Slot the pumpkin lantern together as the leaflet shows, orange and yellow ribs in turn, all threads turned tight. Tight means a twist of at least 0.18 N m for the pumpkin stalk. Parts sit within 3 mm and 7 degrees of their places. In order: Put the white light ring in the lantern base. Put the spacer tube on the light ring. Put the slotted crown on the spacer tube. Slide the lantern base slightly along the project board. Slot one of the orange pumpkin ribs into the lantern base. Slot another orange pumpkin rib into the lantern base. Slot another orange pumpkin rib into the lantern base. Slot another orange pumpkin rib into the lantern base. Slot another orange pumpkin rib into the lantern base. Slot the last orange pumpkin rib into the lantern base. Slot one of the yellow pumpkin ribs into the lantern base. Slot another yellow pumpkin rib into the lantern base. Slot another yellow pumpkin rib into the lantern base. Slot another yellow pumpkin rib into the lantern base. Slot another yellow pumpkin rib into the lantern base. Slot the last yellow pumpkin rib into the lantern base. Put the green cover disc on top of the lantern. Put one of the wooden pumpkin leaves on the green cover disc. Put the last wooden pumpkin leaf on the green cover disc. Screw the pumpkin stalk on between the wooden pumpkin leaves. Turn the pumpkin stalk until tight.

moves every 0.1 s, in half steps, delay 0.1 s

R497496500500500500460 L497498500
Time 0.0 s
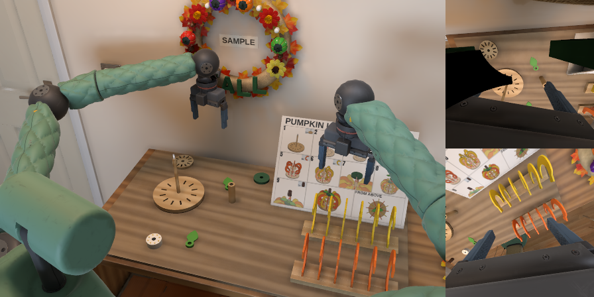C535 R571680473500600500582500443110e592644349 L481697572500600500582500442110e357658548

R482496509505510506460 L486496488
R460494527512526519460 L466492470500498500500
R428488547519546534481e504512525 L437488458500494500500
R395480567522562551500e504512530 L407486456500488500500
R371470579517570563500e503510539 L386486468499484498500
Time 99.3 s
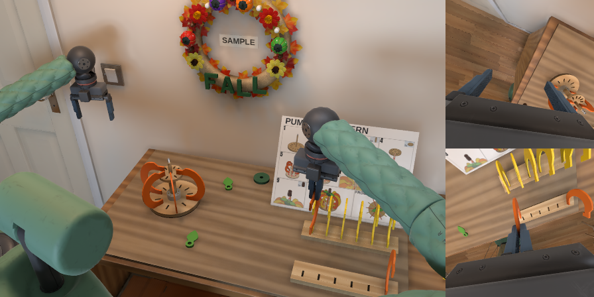C535 R549693470500600499589500454004e592644351 L381693582500600500598500482110e279679519

R399484588501512502500e462458627
R400488586501514502500e458462625
R400488586501514502500e451466625
R399484588501512502500e444470626
R400482586503512500500e439474622
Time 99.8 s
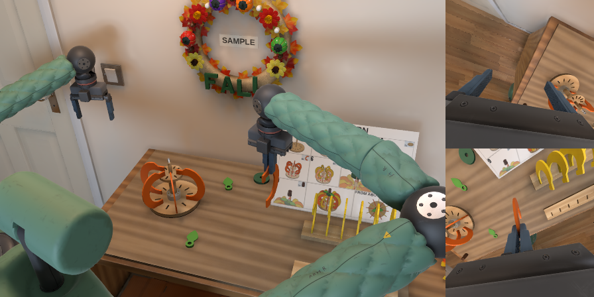C535 R522689494500600499582500443004e581632382 L381693582500600500598500482110e279679519

R402482585503512500500e432476617
R402484585500512500500e426480617
R403484584500512500500e421486613
R402484582503512500500e417488608
R402484582503512500500e413494607
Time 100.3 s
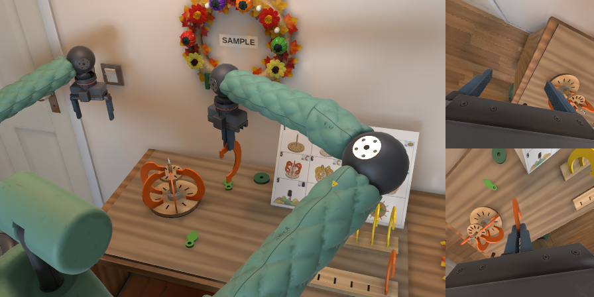C535 R494685519500600499575499434004e562624412 L381693582500600500598500482110e279679519

R400484584503512500500e406498607
R404488581501512502500e404504601
R416492571500508500500e411510588
R429492559502506499500e421514575
R445492543503504500500e436516561
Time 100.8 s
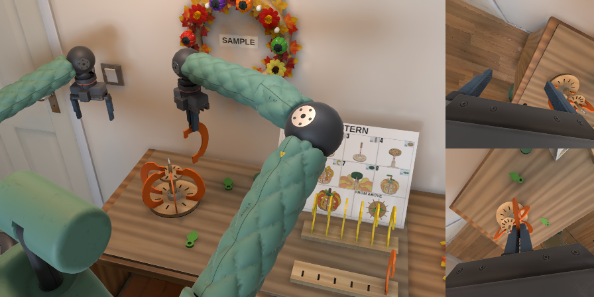C535 R468682542500600499568499427004e539621436 L381693582500600500598500482110e279678519

R462494530503504500500e452514546
R481496515e469514532
R494496502
hold
hold
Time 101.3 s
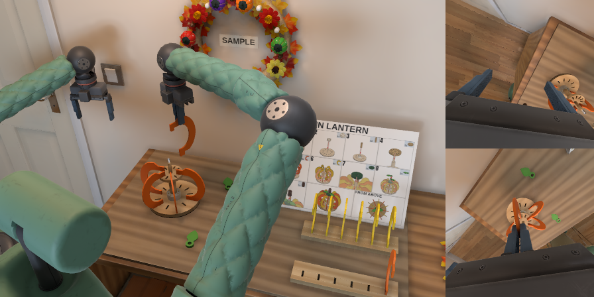C535 R459682550500600500566500425004e530622443 L381693582500600500598500482110e279678519

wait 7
R502496496
hold
hold
hold
hold
hold
hold
R502524496
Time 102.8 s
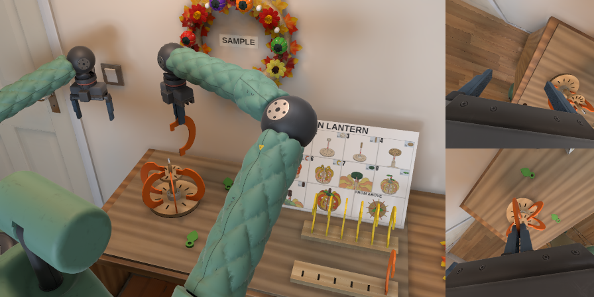C535 R459682549500600500566500425004e530622443 L381693582500600500598500482110e279678519

R502554496
R500580497e501540527
R502596499e501544530
R500598497e502550532
R500596497e505554532
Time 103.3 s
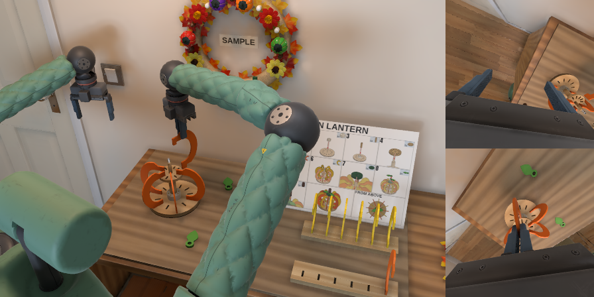C535 R459698550500600500566500425004e532628445 L381693582500600500598500482110e279678519

R499578496e501548530
R501560494e497538525
R499530496
hold
hold
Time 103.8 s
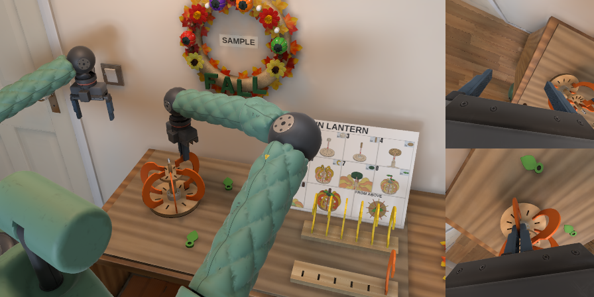C535 R459718549500600500566500425004e534635449 L381693582500600500598500482110e279679519

hold
R503500498
R502504499
R502510499
R500516497
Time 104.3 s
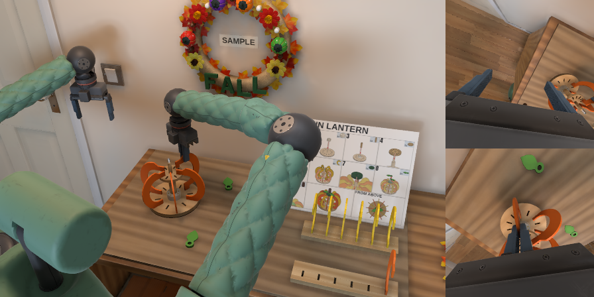C535 R459719550500600500566500425004e534636449 L381693582500600500598500482110e279678519

R500512497
hold
hold
hold
hold
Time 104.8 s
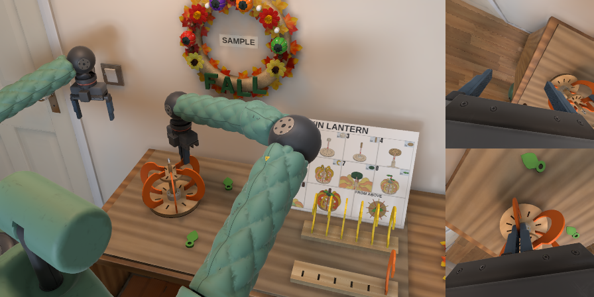C535 R459721550500600500566500425004e534638450 L381693582500600500598500482110e279678519

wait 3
R500496497
hold
hold
R500500497
R500502497500500500513
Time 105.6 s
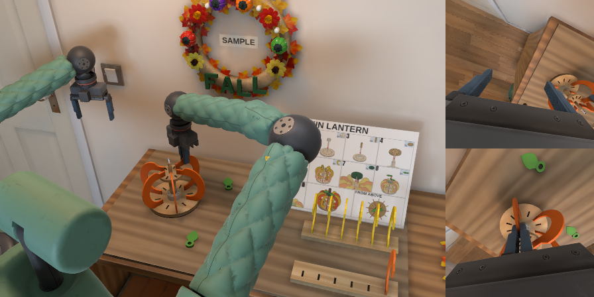C535 R459721550500600500566500425004e534637450 L381693582500600500598500482110e279678519

hold
hold
hold
R502494496
R502472496
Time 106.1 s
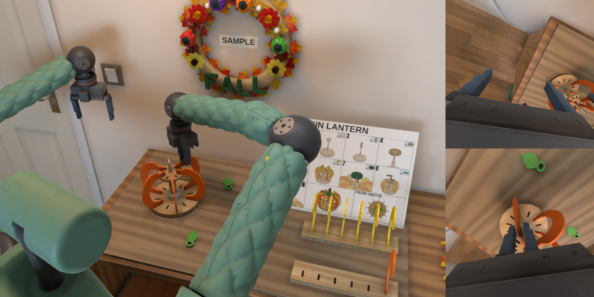C535 R459721550500600500566500425017e534638450 L381693582500600500598500482110e279678519

R507448492e493488498
R532440472500496500500e517480476
R560444447500492500500e547484456
R584456432500490500500e568490438
R597466423500490500509e577496429
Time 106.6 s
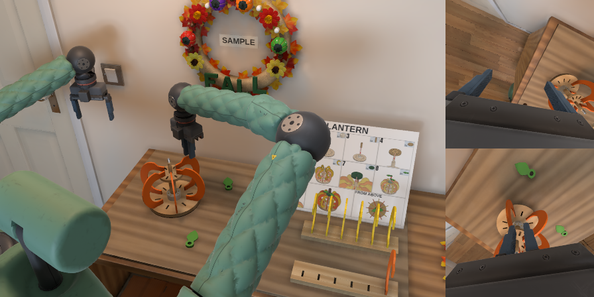C535 R466710544500600500568500427017e540632442 L381693582500600500598500482110e279678519

R601476418500490500500e579500425
R598480418498490501500e575504423
R600484416498490501500e572510420
R601492415499488498500e570516417
R603498414499488498500e567522417
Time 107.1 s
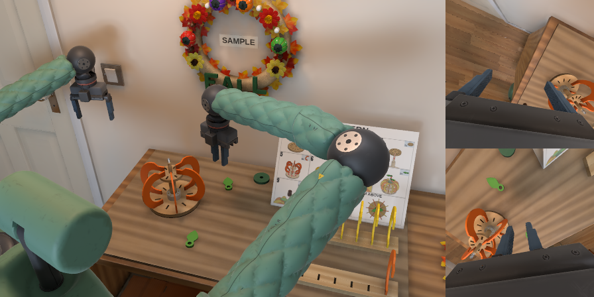C535 R492704523499600500575501434026e562630418 L381693582500600500598500482110e279678519

R601502415500488500500e564524414
R601506415500488500500e562528408
R600508414499488498500e558534409
R597508416497490500500e549534410
R598506418498490501500e544534407
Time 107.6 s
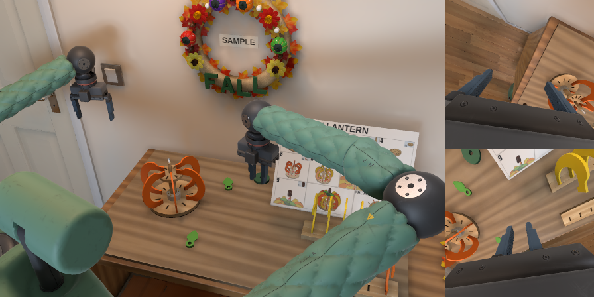C535 R520706500500600501582500443026e581635389 L381693582500600500598500482110e279679519

R601504415500488500500e542536401
R601502412499488498500e538538399
R598500415499490498500e530538405
R600500416500490500500e524540405
R601498418500490500500e520542405
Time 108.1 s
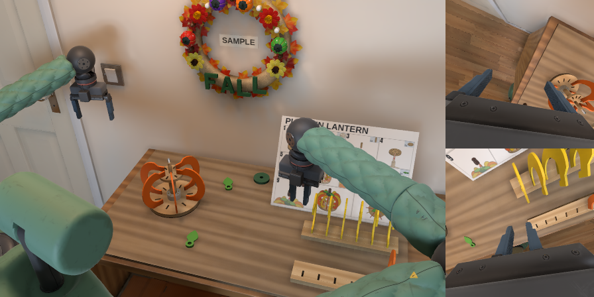C535 R547707478500600500587500452026e592645359 L381693582500600500598500482110e279679519

R600500416499488498500e515544409
R597502416499488498500e510546413
R601502415500488500500e506548414
R598502418500488500500e501542420
R595502420500490500500e499542427
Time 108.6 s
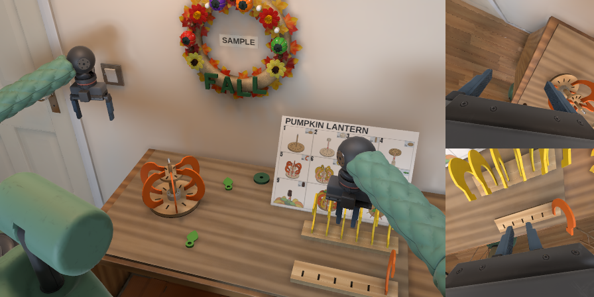C535 R574708456500600500592500461026e595657330 L381693582500600500598500482110e279679519

R585502427499492498500e497536438
R568502441499494498500e497528457
R552502453499496498500e496520470
R537500466
R521498481
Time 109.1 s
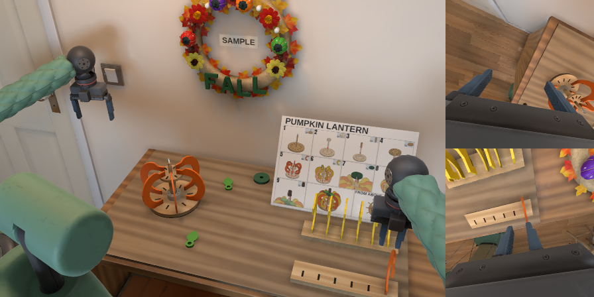C535 R595709438500600500595500468026e594667312 L381693581500600500598500483110e279679519

hold
hold
hold
hold
hold
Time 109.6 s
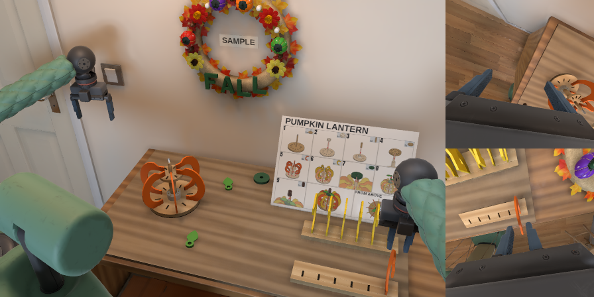C535 R598709436500600500595500468026e594668310 L381693582500600500598500482110e279679519

R497500500
hold
hold
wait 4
R500522497
R500546497
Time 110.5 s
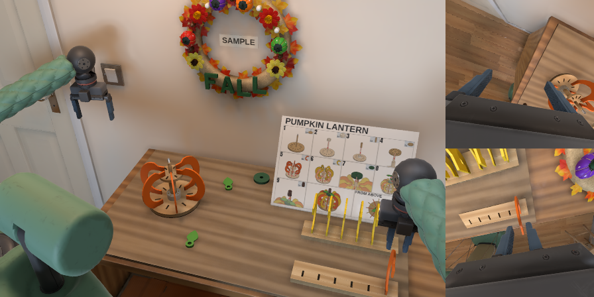C535 R598710437500600500595500468026e594668311 L381693582500600500598500482110e279679519

R500552497
R499544498
R498528497
R499510496500500500474
R500500497
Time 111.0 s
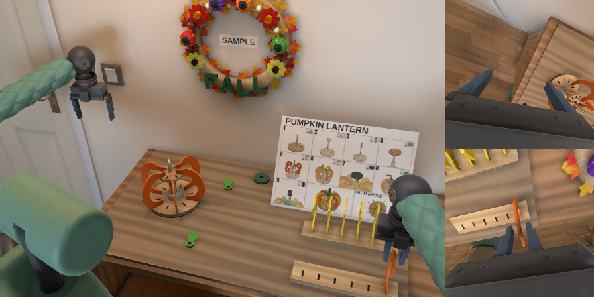C535 R598721437500600500595500468026e594672310 L382693582500600500598500482110e279679519

hold
hold
R499494498e501490512
R499472498e500484510
R496446501e500478513
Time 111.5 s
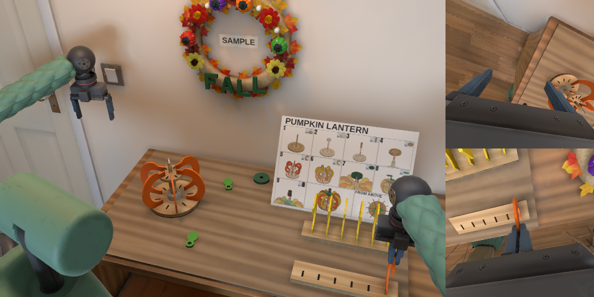C535 R598722436500600500595500468004e594672310 L381693582500600500598500482110e279679519

R471428518500496500500e503470533
R444424539500492500500e505454555
R421434558500492500500e504442573
R404446568500492500500e504442586
R398456571500492500500e501444591
